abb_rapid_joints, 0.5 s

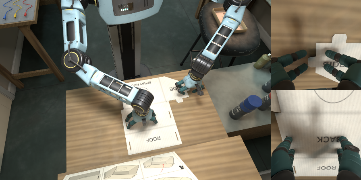R joints 62 21 -71 68 -118 87 142, 547 -118 13, 1 0 -100, 14 99 0, 112, tips 19 -67 131, 19 67 131, -19 66 131, -19 -67 131. L joints 87 41 -113 96 -94 62 -42, 470 166 3, 1 -6 -100, -14 -99 6, 38, tips 19 27 112, 19 -27 112, -19 -27 111, -19 27 111. Torso joints 709. Base. Camera 785 -223 801, -45 15 -88, 33 94 -1
T_ROB_R: MoveAbsJ [61.6,20.9,-70.6,68.4,-117.8,87.3,141.5], vmax, fine, tool0;
T_ROB_R: g_MoveTo 111.7;
T_ROB_R: Set_thumb [18.5,-66.9,130.7];
T_ROB_R: Set_index [18.6,66.7,131.1];
T_ROB_R: Set_middle [-18.6,66.4,130.8];
T_ROB_R: Set_ring [-18.6,-66.9,130.7];
T_ROB_L: MoveAbsJ [87.0,40.6,-113.4,95.9,-93.6,61.8,-41.7], vmax, fine, tool0;
T_ROB_L: g_MoveTo 38.5;
T_ROB_L: Set_thumb [18.6,27.5,111.9];
T_ROB_L: Set_index [18.6,-27.2,111.8];
T_ROB_L: Set_middle [-18.6,-27.0,111.4];
T_ROB_L: Set_ring [-18.6,27.2,111.5];
Set_torso [709.1];
Set_base [0.0,0.0,0.0];

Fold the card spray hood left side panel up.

T_ROB_R: MoveAbsJ [61.1,20.6,-70.9,67.8,-118.1,86.8,141.4], vmax, fine, tool0;
T_ROB_R: Set_thumb [18.5,-64.9,131.7];
T_ROB_R: Set_index [18.6,65.3,131.4];
T_ROB_R: Set_middle [-18.6,65.6,130.8];
T_ROB_R: Set_ring [-18.6,-64.9,131.7];
T_ROB_L: MoveAbsJ [85.9,39.2,-113.4,94.3,-93.8,61.2,-41.7], vmax, fine, tool0;
T_ROB_L: g_MoveTo 38.6;
T_ROB_L: Set_thumb [18.6,27.4,112.1];
T_ROB_L: Set_index [18.6,-26.9,111.1];
T_ROB_L: Set_middle [-18.6,-26.9,111.6];
T_ROB_L: Set_ring [-18.6,27.9,112.0];
Set_base [-0.1,0.1,0.0];
